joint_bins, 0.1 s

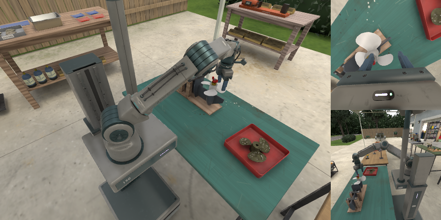R joints -67 55 41 67 -35 70 -127, 85 643 989, 1 0 -100, 82 -58 0, 70. Torso joints 557. Base. Camera 495 -120 1590, -55 45 -71, 64 76 -1

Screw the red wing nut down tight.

131 125 132 136 127 125 118 162 128 128 128 128
